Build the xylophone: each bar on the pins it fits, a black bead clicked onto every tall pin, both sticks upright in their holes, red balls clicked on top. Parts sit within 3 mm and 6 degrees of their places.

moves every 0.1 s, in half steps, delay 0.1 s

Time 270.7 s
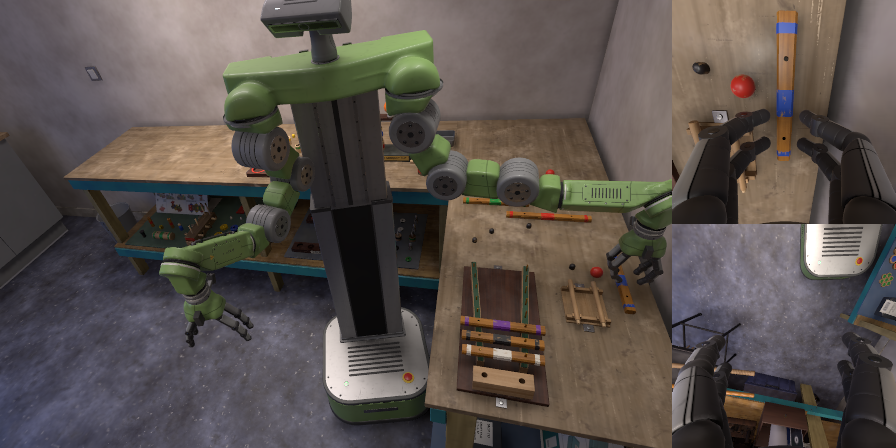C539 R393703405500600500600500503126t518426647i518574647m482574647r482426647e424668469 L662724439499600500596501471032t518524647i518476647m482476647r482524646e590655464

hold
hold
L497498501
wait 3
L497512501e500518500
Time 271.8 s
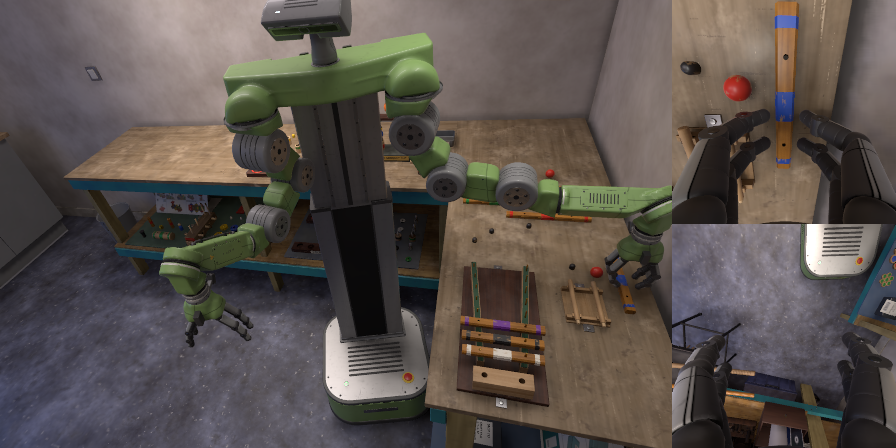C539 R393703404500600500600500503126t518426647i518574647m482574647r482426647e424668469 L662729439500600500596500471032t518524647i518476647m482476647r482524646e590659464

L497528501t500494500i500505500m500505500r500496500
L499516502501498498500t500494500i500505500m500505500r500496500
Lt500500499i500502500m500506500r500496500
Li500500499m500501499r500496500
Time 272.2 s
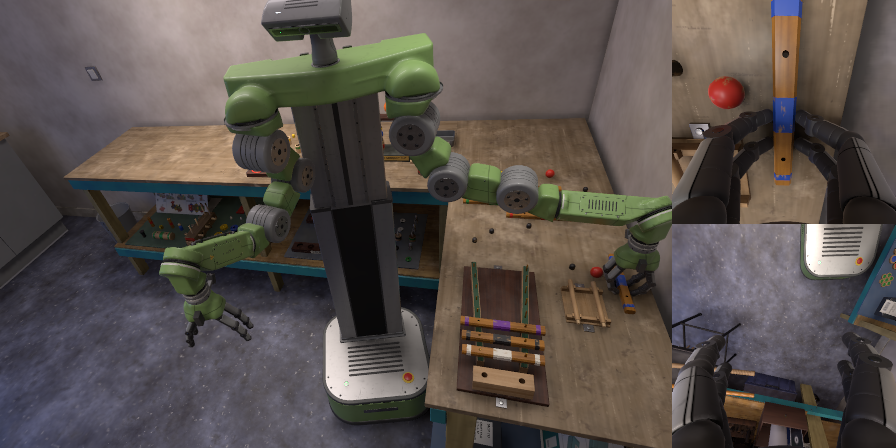C539 R393703405500600500600500503126t518426647i518574647m482574647r482426647e424668469 L662735439500600500596500471022t518518647i518481647m482481647r482520646e590661464

Lt500497499i500502499m500502499r500499500
L499496502t500490498i500510497m500510497r500491497
L497474501t500485495i500519493m500519493r500483493
L496446500t500482493i500525490m500525489r500477490
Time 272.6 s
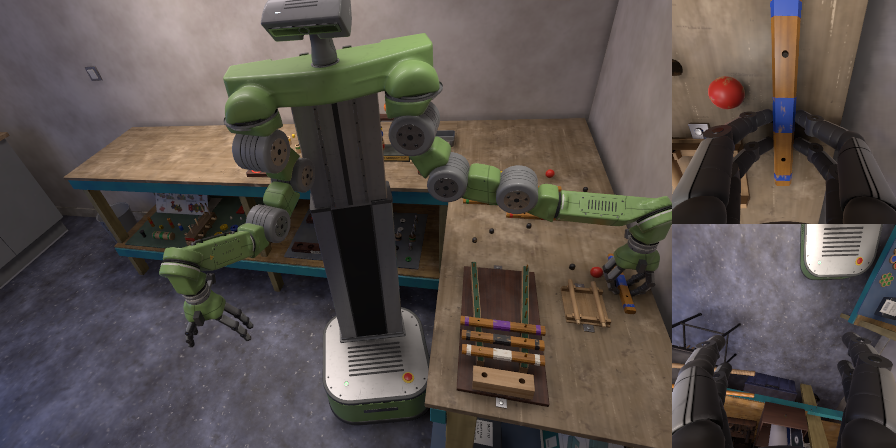C539 R393703405500600500600500503126t518426647i518574647m482574647r482426647e424668469 L662735439500600500596500472020t518518647i518481646m482482647r482519647e590661464

L485418499
L473406495500498500500m500523490
L458416489499480502500
L443434483499458502500
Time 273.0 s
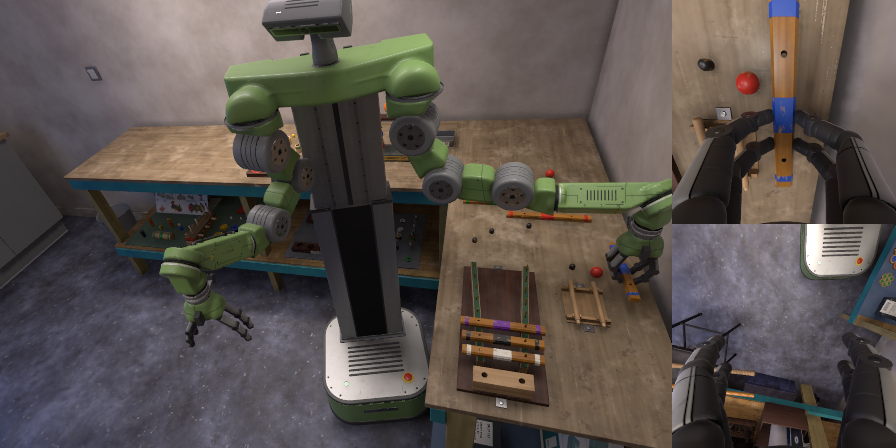C539 R393703405500600500600500503126t518426647i518574647m482574647r482426647e424668469 L659720438501600500596499472018t518517647i518482646m482483646r482518646e586657465

L429460480501444503500
L417478476501438503500
L408490474501434503500
L403496473501434503500
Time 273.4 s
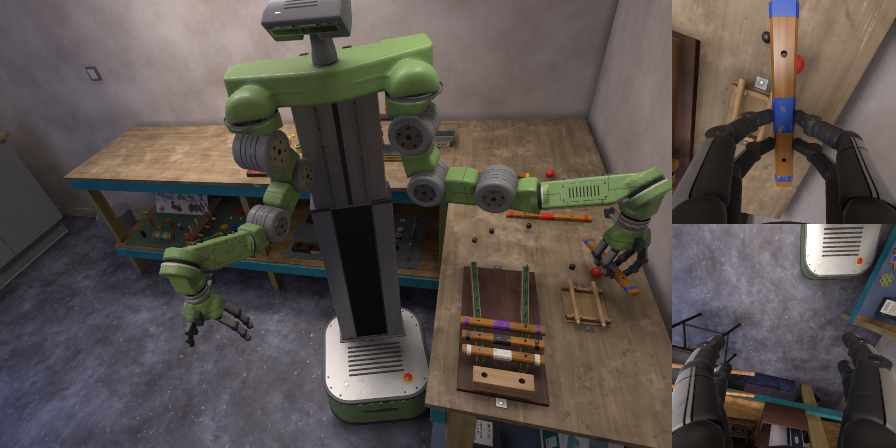C539 R393703405500600500600500503126t518426647i518574647m482574647r482426647e424668469 L645711434500600500600500509018t518517647i518482646m482483646r482518646e575660465

L401498472501436503500
L401500472499434502500
L402500471500434500500e436522509
L402500471501434503500e440518511
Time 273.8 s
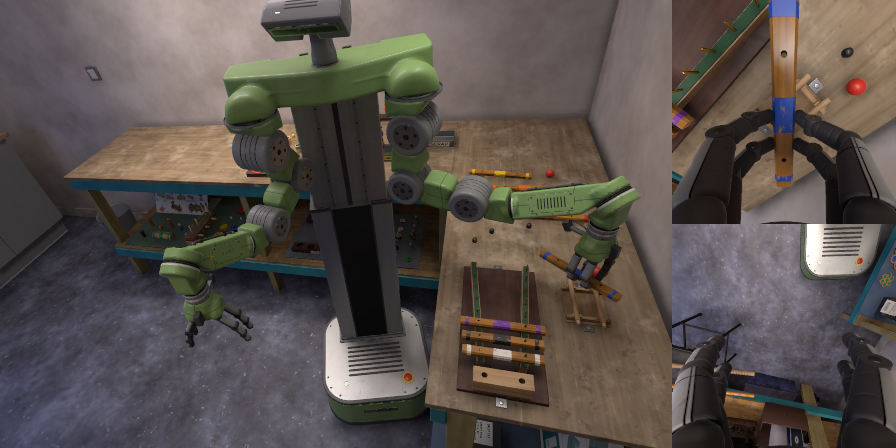C539 R393703405500600500600500503126t518426647i518574647m482574647r482426647e424668469 L625710428501600499584500554018t518517647i518482646m482483646r482518646e561666467

L401500472501436503500e446518512
L405502474501436503500e450518512
L419500477499446502500
L435500481499458502500
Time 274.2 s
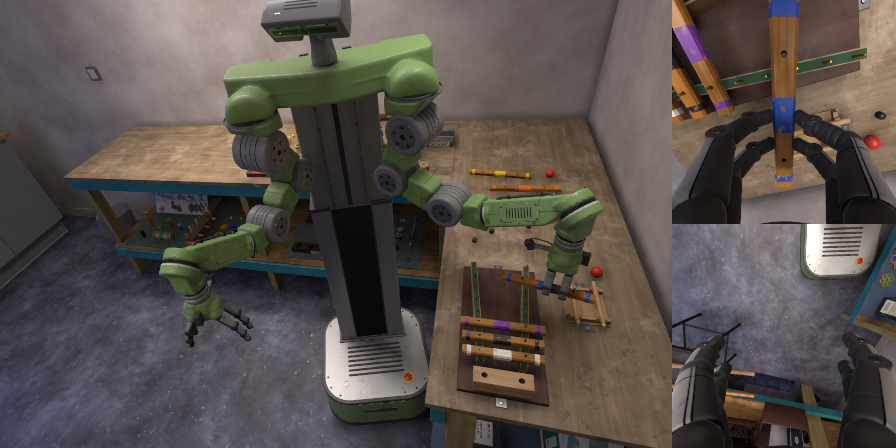C539 R392703405500600500600500503126t518426647i518574647m482574647r482426647e424668469 L605710422501600500550499587018t518517647i518482646m482483646r482518646e548671469

L456500488501470503500
L476502494501482503500e489496503
L490500497e495494502
Le499496502
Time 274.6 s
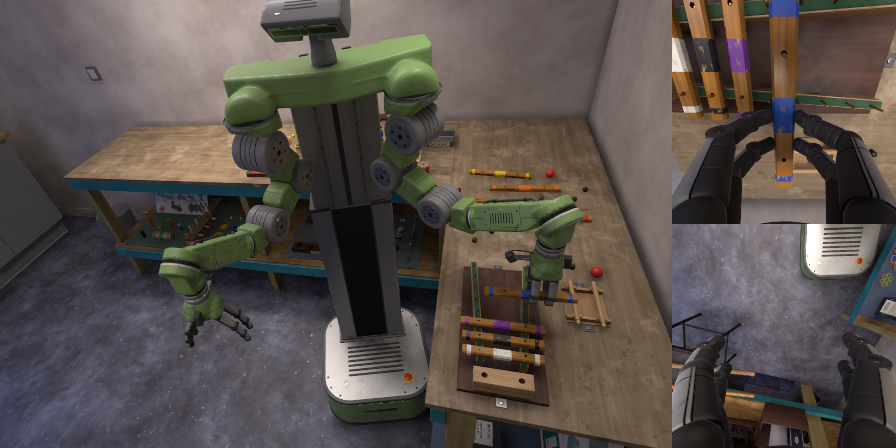C539 R392703405500600500600500503126t518426647i518574647m482574647r482426647e424668469 L595710418501600500528500596018t518517647i518482646m482483646r482518646e544672471

hold
hold
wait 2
L498498499 B500500501
L494500494 B499500504
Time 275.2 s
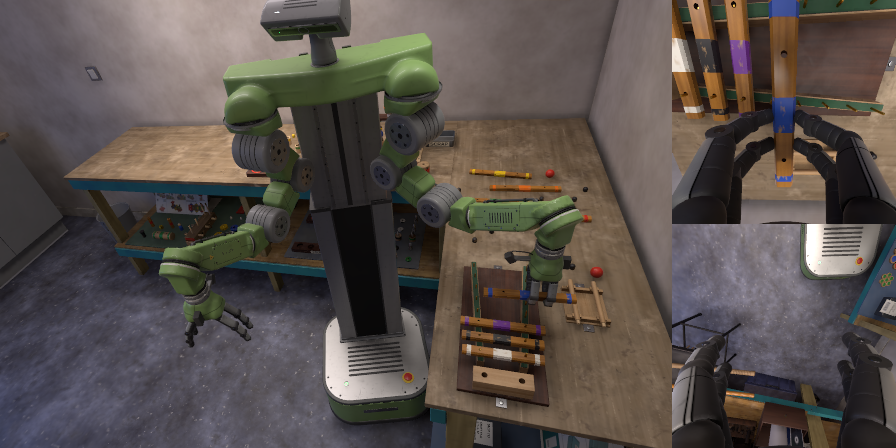C539 R392703405500600500600500503126t518426647i518574647m482574647r482426647e424668469 L594710418500600500528500596018t518517647i518482646m482483646r482518646e543672471

L492500489500502500500 B499500506
L491498486500504500500 B499499509
L489498483500506500500 B498499511
L485498476500506500500 B497499514
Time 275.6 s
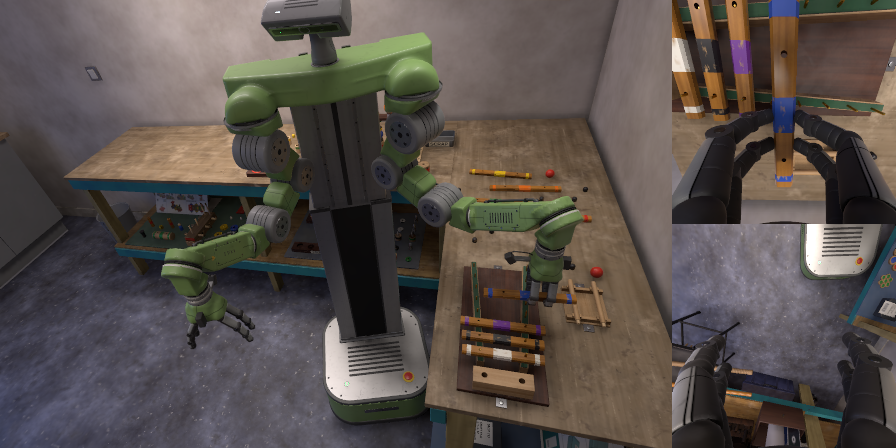C539 R394703403500600500600500505126t518426647i518574647m482574647r482426647e425668468 L594711418500600500528500596018t518517647i518482646m482483646r482518646e544672471

L483498473497506501500 B497500515
L481498472497506501500 B497499517
L479498466500506500500 B497499519
L479500464500508500500 B497499521
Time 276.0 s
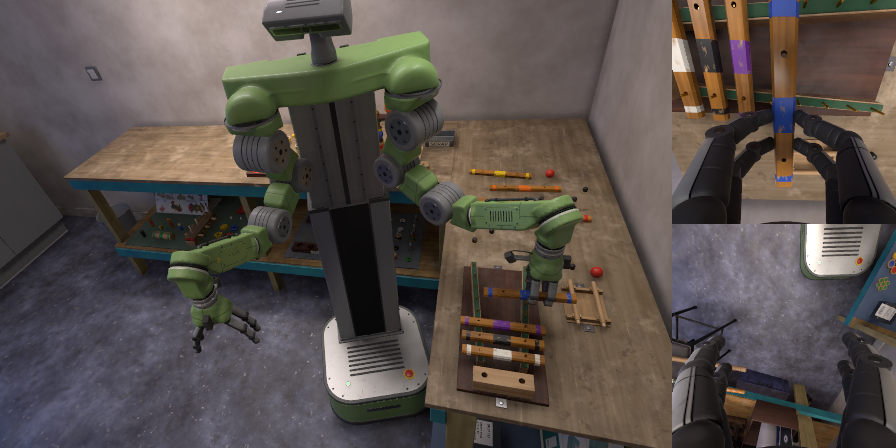C539 R399703401500600500599500510126t518426647i518574647m482574647r482426647e426668467 L594710419500600500528500596018t518517647i518482646m482483646r482518646e545672473

L475498462500508500500 B497499522
L475498462500508500500 B496499522
L476498460498510499500 B496499523
L474498459497510501500 B496499524
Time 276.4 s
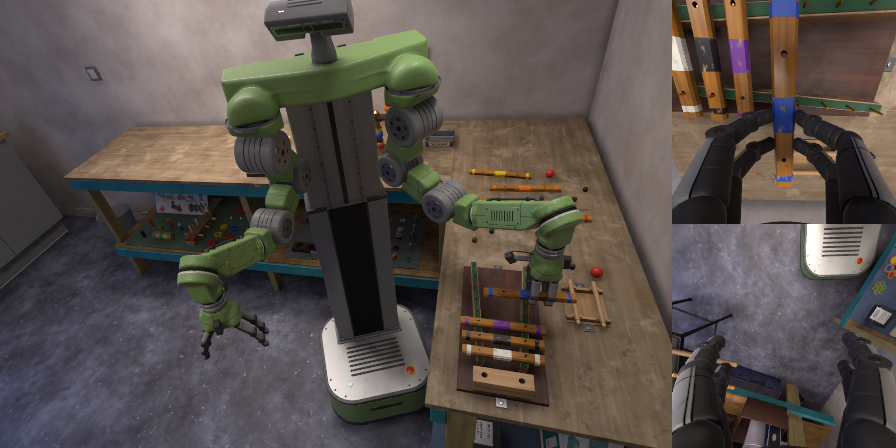C539 R405703397500600500599500517126t518426647i518574647m482574647r482426647e428668465 L595711419500600501527499596018t518517647i518482646m482483646r482518646e547672475

L474498459499508502500 B496499524
L475498457500508500500 B496499523
L476498460498510499500 B496499523
L476498460498510499500 B496499523
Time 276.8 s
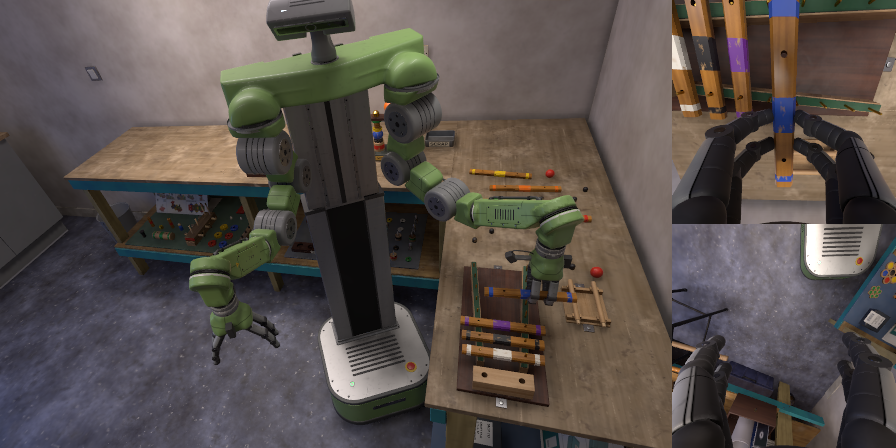C539 R413703394500600500597500524126t518426647i518574647m482574647r482426647e430668463 L595711419500600500527500596018t518517647i518482646m482483646r482518646e549671476

L477498463499508502500 B497499521
L479498466499506502500 B497499520
L480498469500506500500 B497499518
L481498472498506499500 B497499517
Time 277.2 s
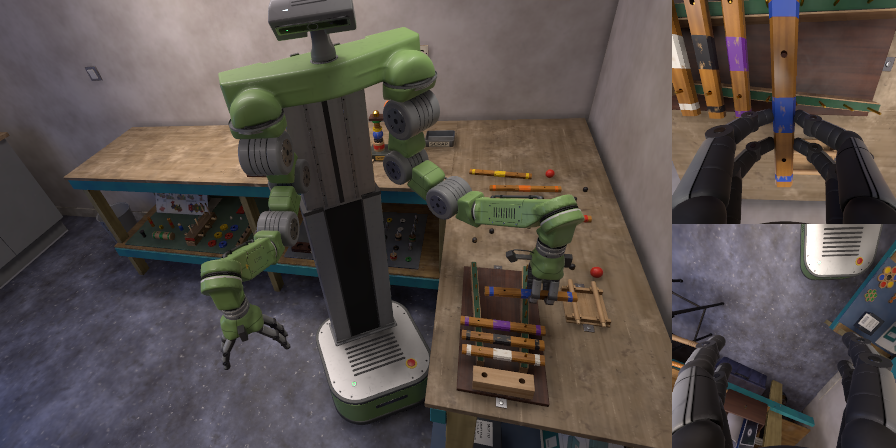C539 R419703391500600500596500530126t518426647i518574647m482574647r482426647e433668461 L595711420500600500526500596018t518517647i518482646m482483646r482518646e551671478

L484498475498506499500 B498499515
L488498480500506500500 B498499513
L489498483 B498499510
L491498486499502502500 B498500507
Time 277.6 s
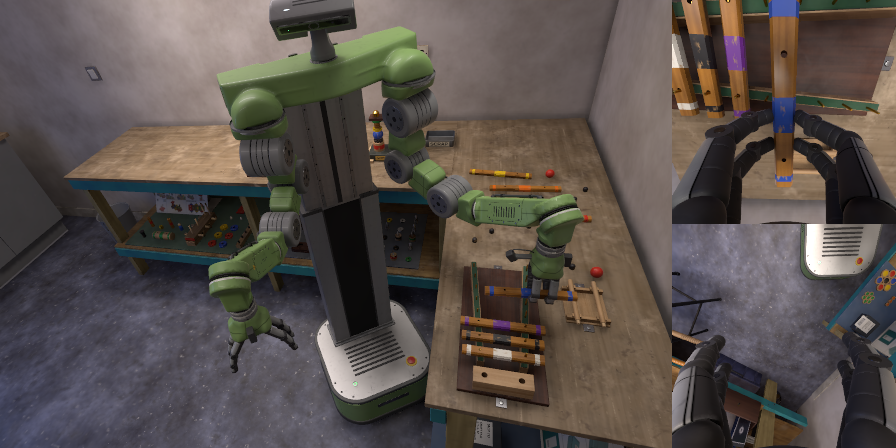C539 R424703389500600500594500534126t518426647i518574647m482574647r482426647e434668460 L596710420500600500527500596018t518517647i518482646m482483646r482518646e551671479

L495498493 B499500505
L496498498498502499500
L489500487500504500500 B500500502
L484500483500504500500 B500500503
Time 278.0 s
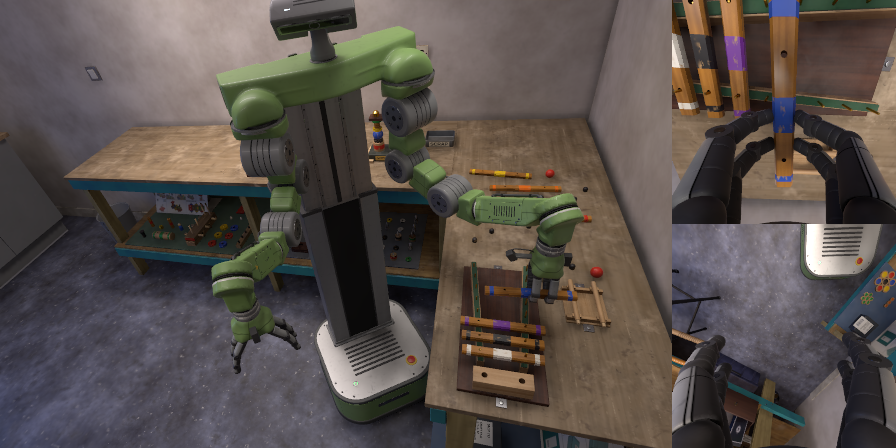C539 R425703389500600500594500535126t518426647i518574647m482574647r482426647e435668460 L595711420500600500527500596018t518517647i518482646m482483646r482518646e552671479

L488498484500504500500 B499500505
L488498484500504500500 B499501508
L485496481500504500500 B499501510
L484498478498506499500 B498501513
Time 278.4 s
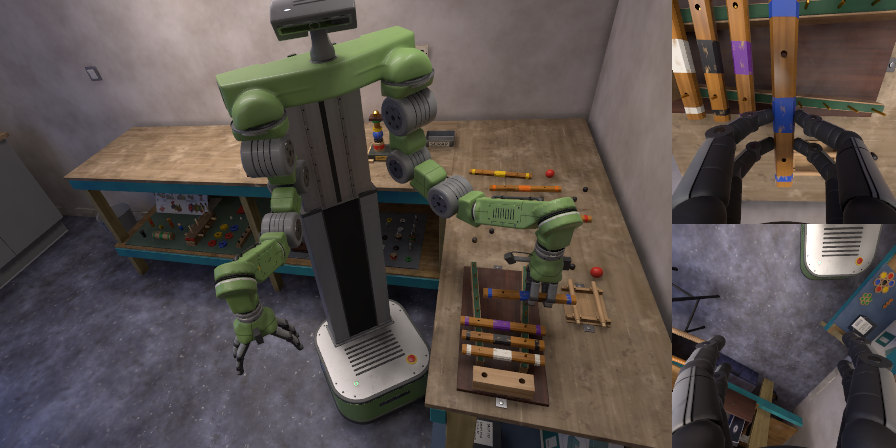C539 R427703388500600500593500537126t518426647i518574647m482574647r482426647e435668460 L594711418500600500528500596018t518517647i518482646m482483646r482518646e552671478

L480500474498506499500 B497501515
Re501502498 L476498469500506500500e496490482 B498501517
L473496465500508500500 B498501519
L471498462500510500500 B497501521
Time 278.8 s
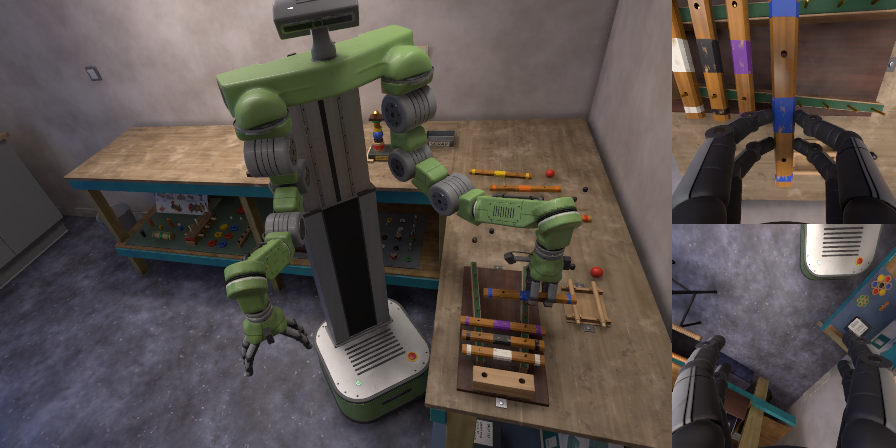C539 R433703388500600500591500541126t518426647i518574647m482574647r482426647e438668459 L594710418500600500528500596018t518517647i518482646m482483646r482518646e553670479

L469500461499510502500 B497501522
L470498459497508501500 B497501522
L468498458498508499500 B497501523
L468498458500510500500 B497501524
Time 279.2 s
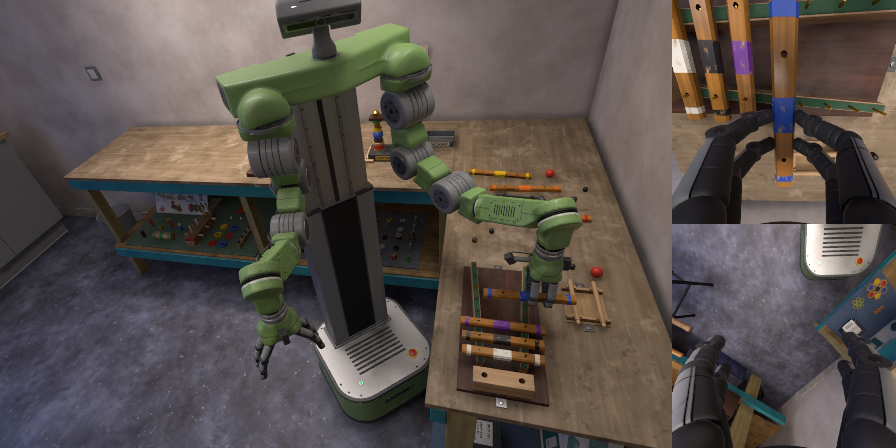C539 R441703386500600500588500547126t518426647i518574647m482574647r482426647e441668458 L594711418500600500528500596018t518517647i518482646m482483646r482518646e554669480

L468496458500510500500 B497501524
L469498456497510501500 B497502523
L468498458497508501500 B497502522
L471498462500508500500 B497501522
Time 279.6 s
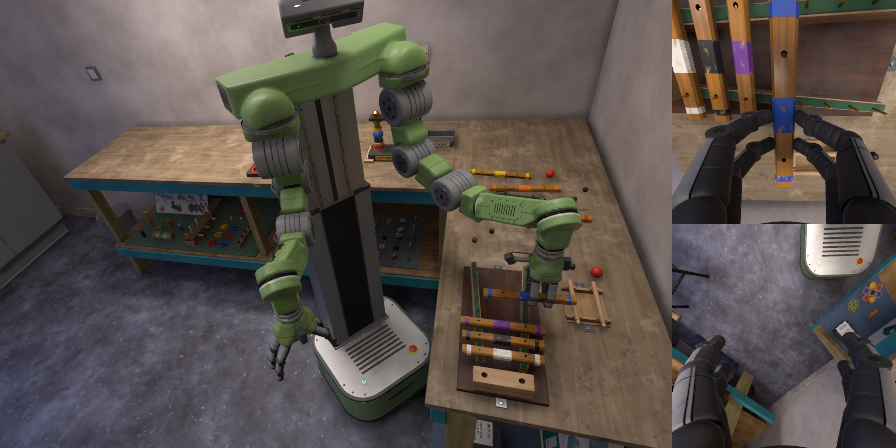C539 R450703385500600500585500553126t518426647i518574647m482574647r482426647e445668457 L594711418500600500528500596018t518517647i518482646m482483646r482518646e555668481

L473498465500508500500 B497501521
L473498465498508499500 B497501519
L476498469498508499500 B498501517
L478498473500506500500 B498501515
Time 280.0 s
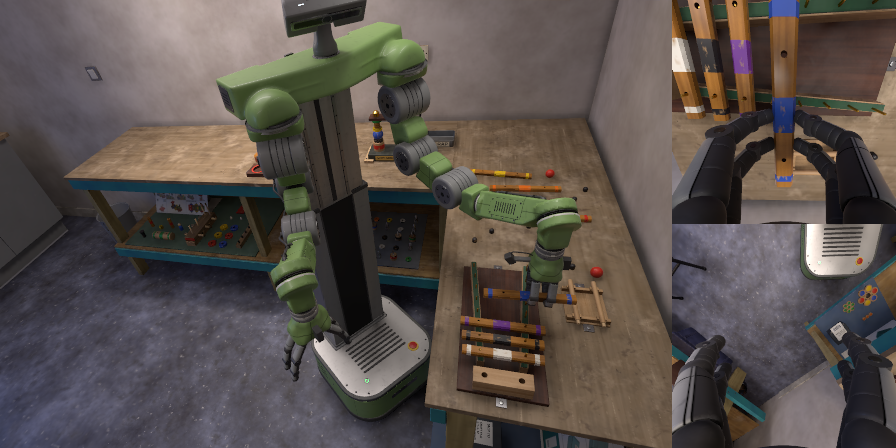C539 R458703385500600500582500558126t518426647i518574647m482574647r482426647e449668457 L594711418500600500528500596018t518517647i518482646m482483646r482518646e555667482

L483498477499504502500m500522491r500477490 B498501513
L487498482499504502500 B498501511
L490498490500504500500 B499500508
L492496494 B499500505
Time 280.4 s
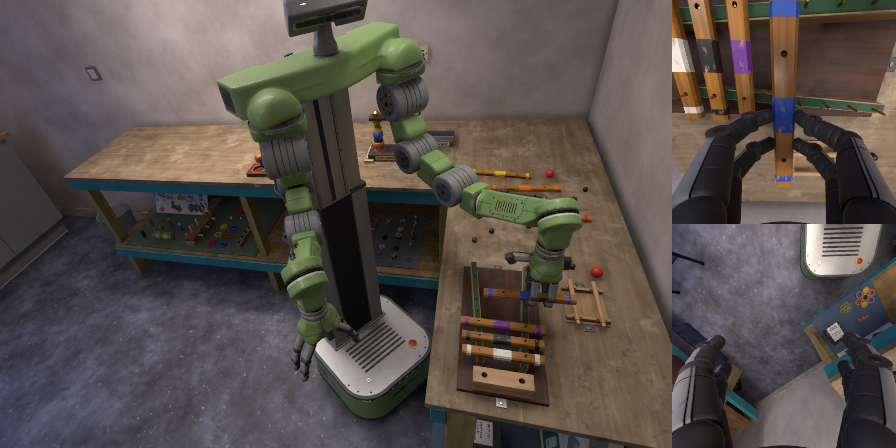C539 R463703386500600500579500561126t518426647i518574647m482574647r482426647e451668456 L594711418499600500528500596018t518517647i518482646m482483646r482517646e556665483

L495498497
hold
hold
hold
L474506502
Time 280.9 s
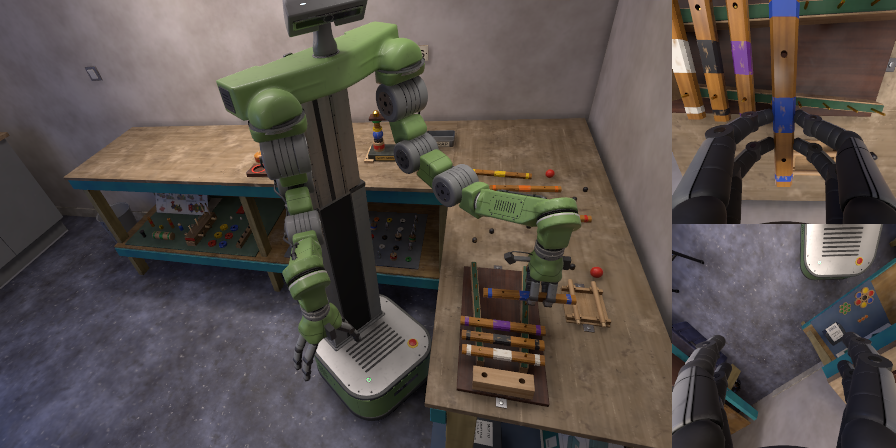C539 R463703386500600500579500561126t518426647i518574647m482574647r482426647e451668456 L594710418500600500528500596018t518516647i518482646m482483646r482517646e556665483

L447512501
L434516501
L436514500
L454512501
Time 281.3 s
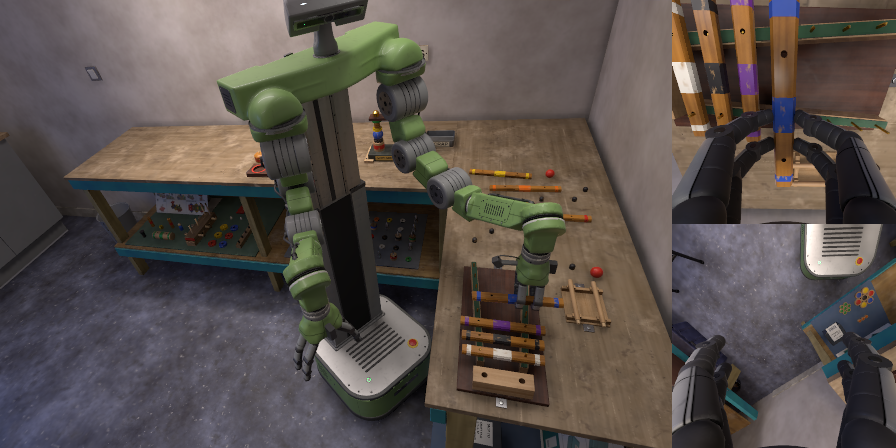C539 R463703386500600500579500561126t518426647i518574647m482574647r482426647e451668456 L585713418500600500528500596018t518516647i518482646m482483646r482517646e551668485

L474506502
L488502501
hold
L501498503
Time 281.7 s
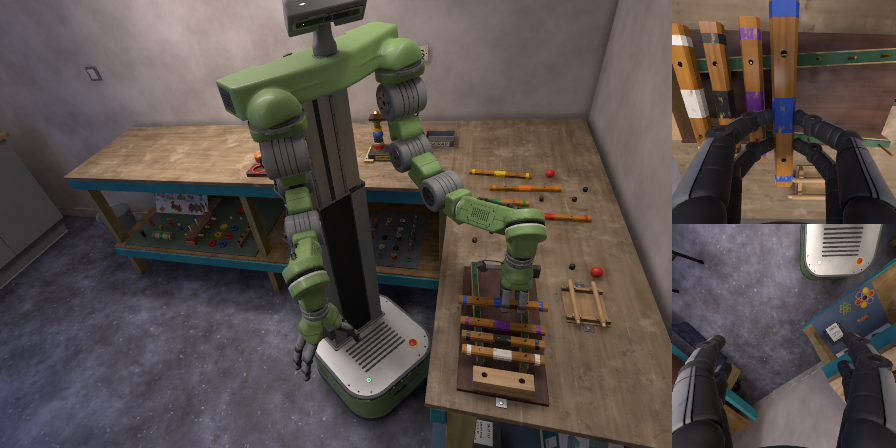C539 R463703386500600500579500561126t518426647i518574647m482574647r482426647e451668456 L578715418500600500528500596018t518516647i518482646m482483646r482517646e547671486

hold
hold
hold
L501498503
L503498504
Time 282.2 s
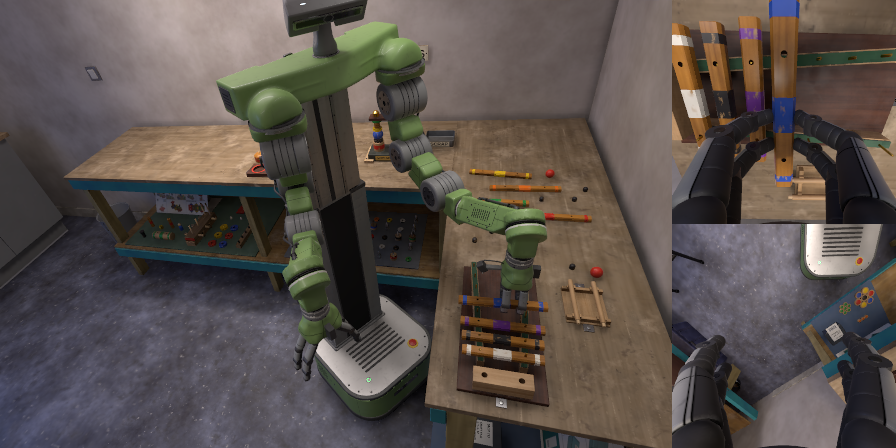C539 R463703386500600500579500561126t518426647i518574647m482574647r482426647e451668456 L578715418500600500528500596018t518516647i518482646m482483646r482517646e548671486

hold
L500498504
hold
hold
hold
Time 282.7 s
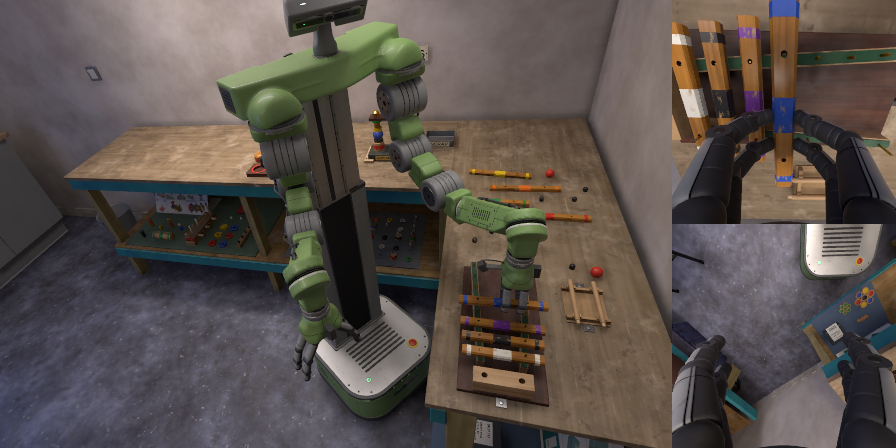C539 R463703386500600500579500561126t518426647i518574647m482574647r482426647e451668456 L578715418500600500528500596018t518516647i518482646m482483646r482517646e548671486

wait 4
L502502501498502499500
L502508501498504499500
L502518501500504500500
L501522503
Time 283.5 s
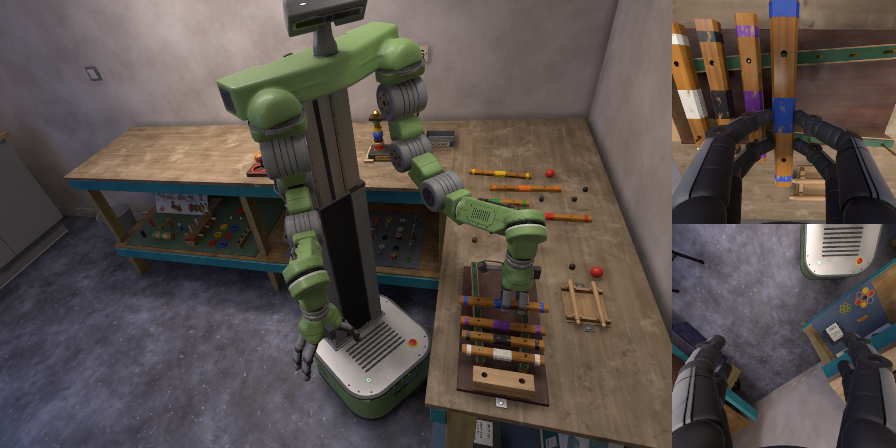C539 R463703386500600500579500561126t518426647i518574647m482574647r482426647e451668456 L579716418500600500530500596018t518516647i518482646m482483646r482517646e548671486

L499514502
hold
hold
hold
L500508504
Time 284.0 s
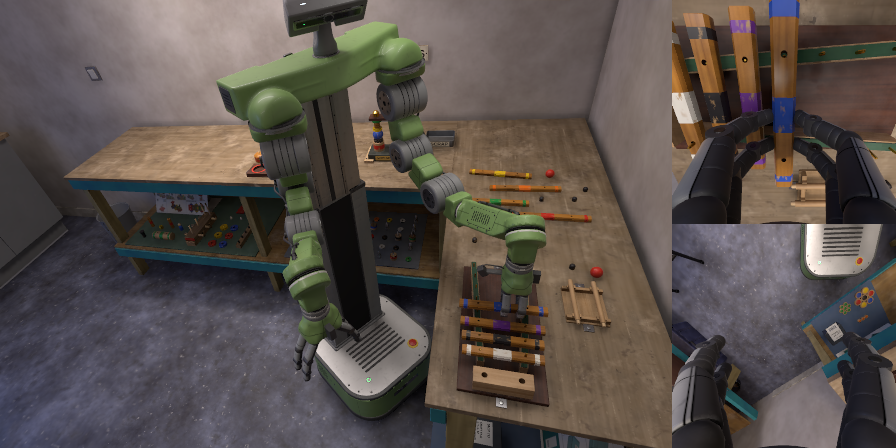C539 R463703386500600500579500561126t518426647i518574647m482574647r482426647e451668456 L579719417500600500530500595018t518516647i518482646m482483646r482517646e548673487

L501518503
L499520502
L499518502t500487495i500518493m500517494r500483493
L498512504t500496498i500506498m500506498r500494498
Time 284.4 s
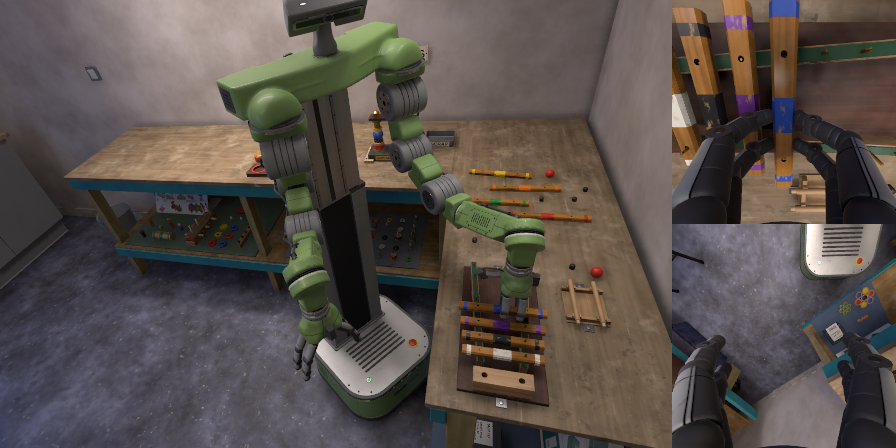C539 R463703386500600500579500561126t518426647i518574647m482574647r482426647e451668456 L579722418500600500530500595018t518516647i518482646m482483646r482517646e547674487

L501506503t500501500i500499500m500499500r500501500
L501502503t500501500i500499500m500499500r500501500
Lt500501500i500498500m500498500r500501500
Lt500502500i500498500m500498500r500502500
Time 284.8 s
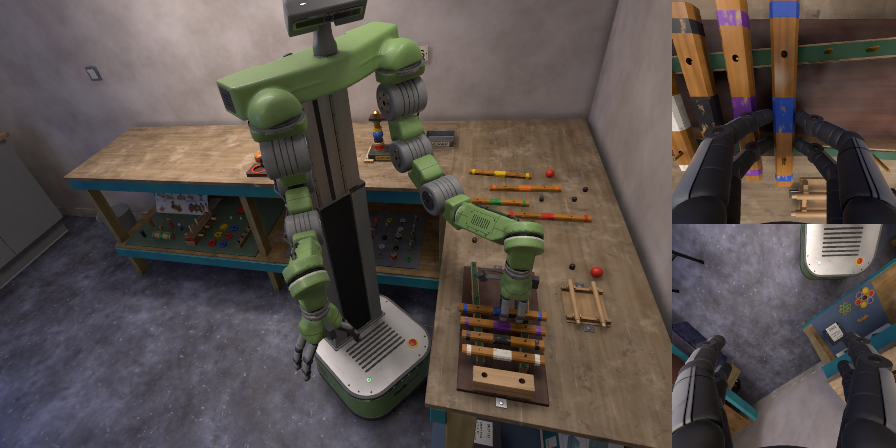C539 R463703386500600500579500561126t518426647i518574647m482574647r482426647e451668456 L579724418500600500530500595022t518519647i518481647m482482647r482520646e547675487

Lt500505500i500495500m500494500r500505500
Li500494500m500493500r500505500
Li500493500m500492500r500503500
Li500493500r500501500
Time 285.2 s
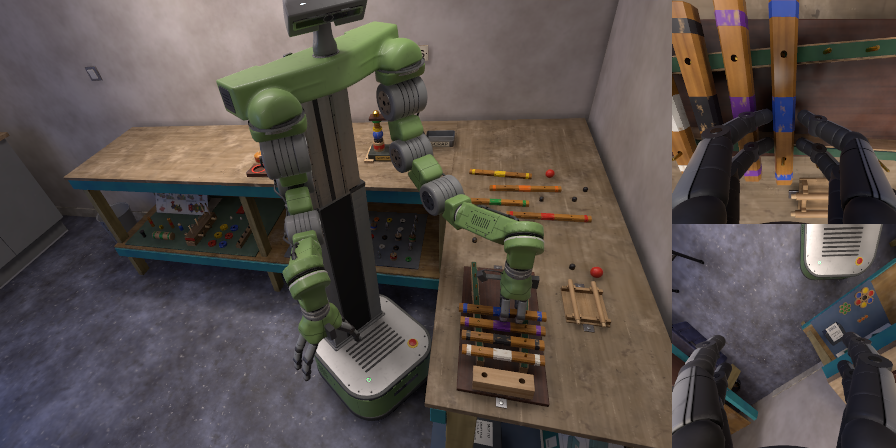C539 R463703386500600500579500561126t518426647i518574647m482574647r482426647e451668456 L579724418500600500530500595028t518523647i518479646m482480646r482524646e547675487

L498482499i500493501m500492501r500499500
L498456499i500493501
L515440515i500499501m500497501
L540442539i500503500m500502500
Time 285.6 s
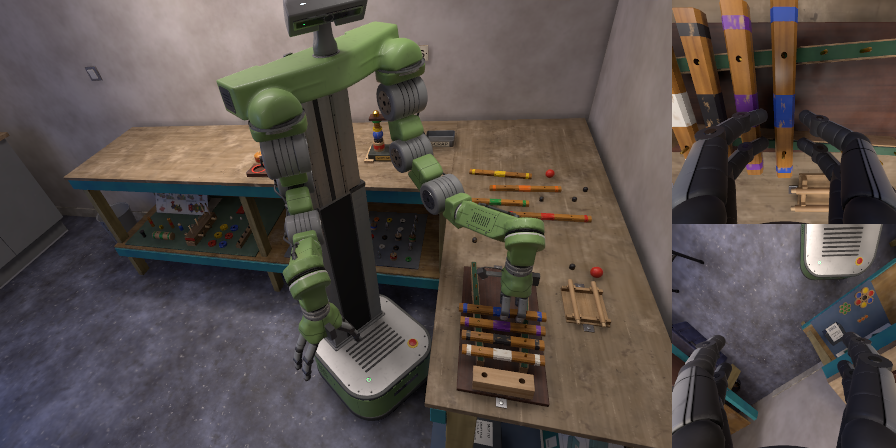C539 R463703386500600500579500561126t518426647i518574647m482574647r482426647e451668456 L579720418500600500530500595035t518524647i518473647m482473646r482524646e548674487

L561460560m500503500
L574484573m500503500
L577500582
L573506584
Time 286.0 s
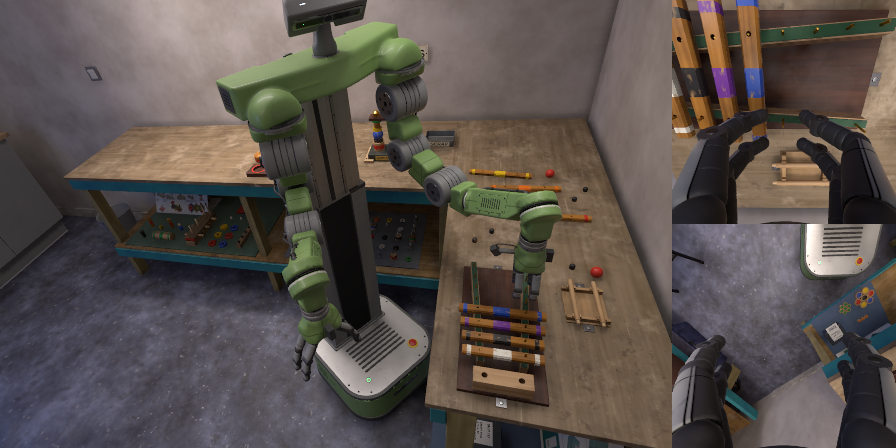C539 R463703386500600500579500561126t518426647i518574647m482574647r482426647e451668456 L590712428500600499530501595033t518524647i518475647m482475647r482524646e552670492

L567508588
L560508591
L556508595e509502543
L553508596
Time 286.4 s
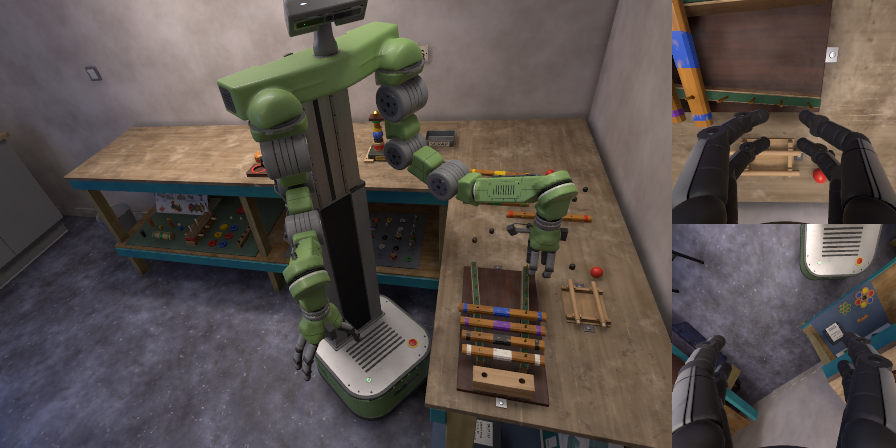C539 R463703386500600500579500561126t518426647i518574647m482574647r482426647e451668456 L605713447500600499530501595033t518524647i518475647m482476647r482524646e555672502

L547510600
L540510603
L535508605
L530508605
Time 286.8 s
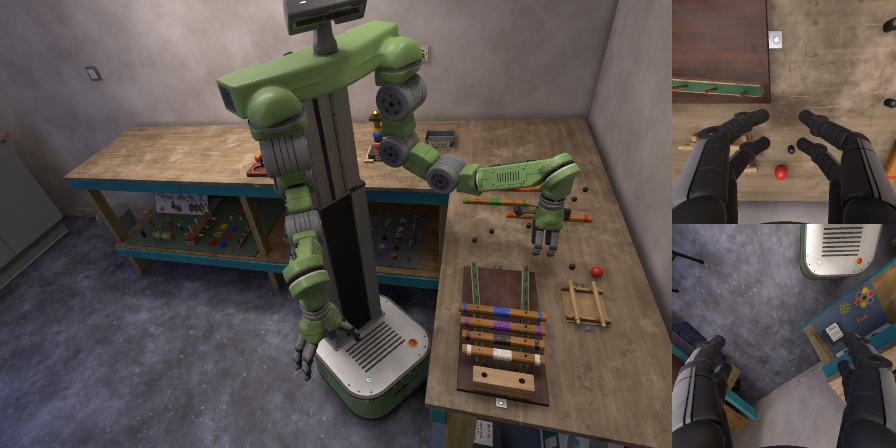C539 R463703386500600500579500561126t518426647i518574647m482574647r482426647e451668456 L616715468500600499530501595033t518524647i518475647m482476647r482524646e555673512

L523510605
L517510609
L510508609
L503510610
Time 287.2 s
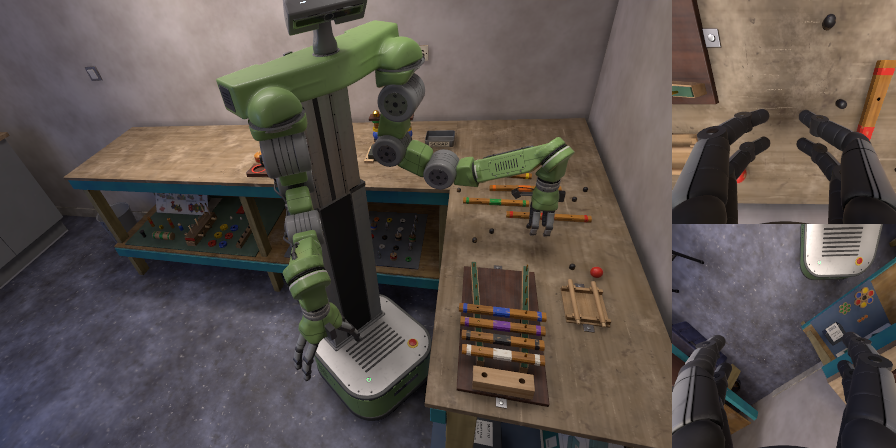C539 R463703386500600500579500561126t518426647i518574647m482574647r482426647e451668456 L622718491500600499530501595033t518524647i518475647m482476647r482524646e553675521

L496510609
L492510609
L486510608
L477510608
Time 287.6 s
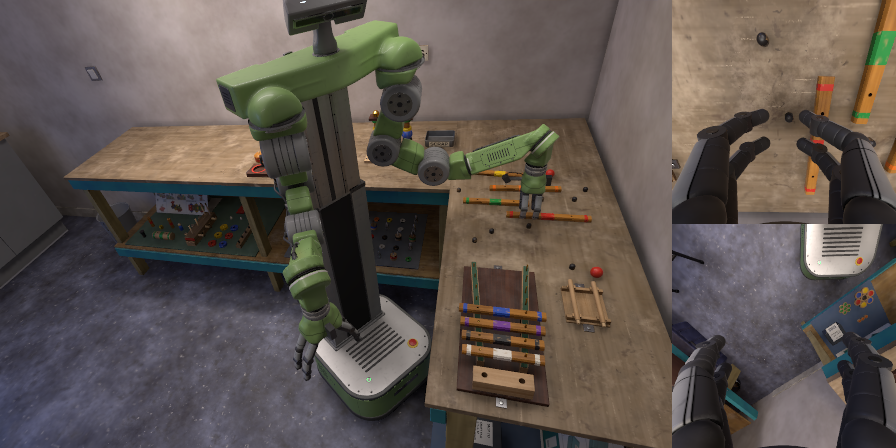C539 R463703386500600500579500561126t518426647i518574647m482574647r482426647e451668456 L622720514500600499530501595033t518524647i518475647m482476647r482524646e548676528

L469510606
L463510603
L463510591
L464508576
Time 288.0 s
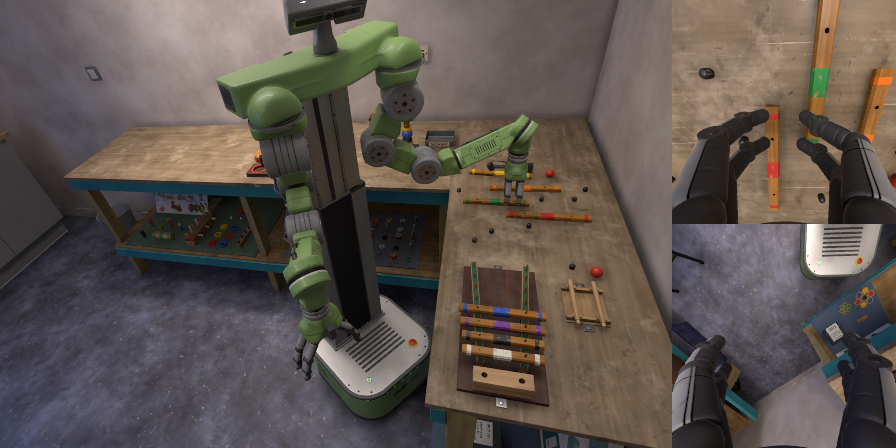C539 R463703386500600500579500561126t518426647i518574647m482574647r482426647e451668456 L616722537500600499530501595033t518524647i518475647m482476647r482524646e541677533

L472506553
L481504531
L490502515
hold
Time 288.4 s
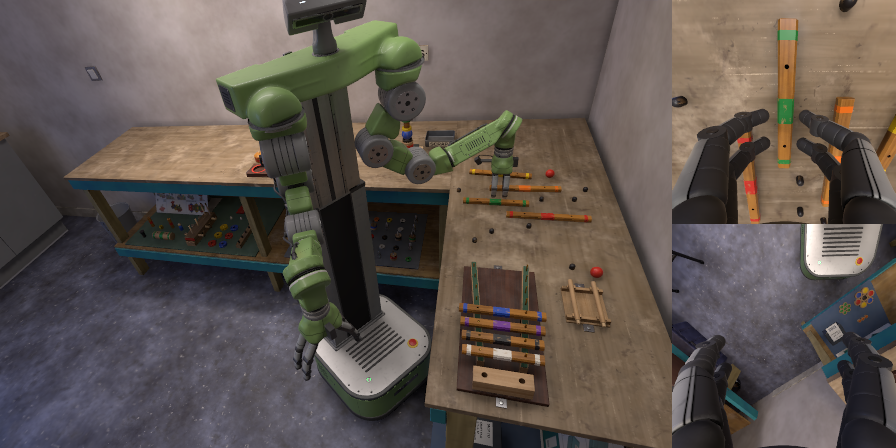C539 R463703386500600500579500561126t518426647i518574647m482574647r482426647e451668456 L610724549500600499530500595033t518524647i518475647m482476647r482524646e537677534

L499500502500502500500
hold
hold
L497508501
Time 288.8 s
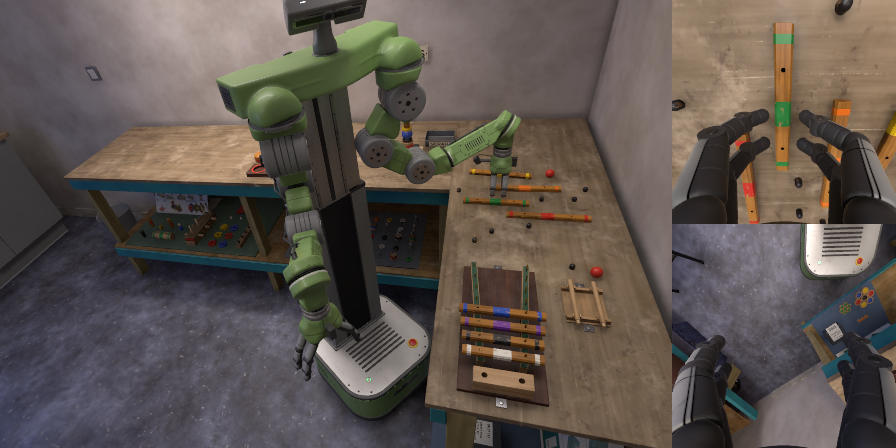C539 R463703386500600500579500561126t518426647i518574647m482574647r482426647e451668456 L610724550500600500531500595033t518524647i518475647m482476647r482524646e536677534

L493524501
L492536502
L495538502t500498500m500501500
L497536501t500494500i500505500m500505500r500496500
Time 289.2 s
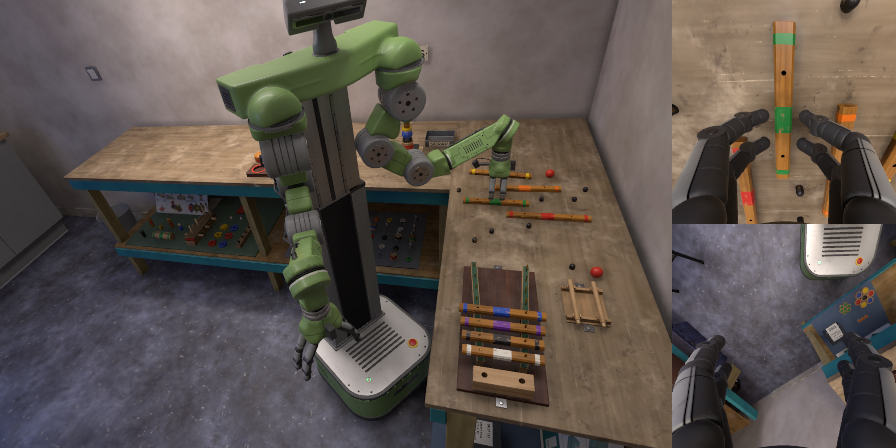C539 R463703386500600500579500561126t518426647i518574647m482574647r482426647e451668456 L609729550500600500531500595033t518524647i518475647m482476647r482524646e535679533

L499532502
L499520502t500494500i500505500m500505500r500496500
L499508502t500494500i500505500m500505500r500496500
Lt500499499i500501500m500501500r500496500
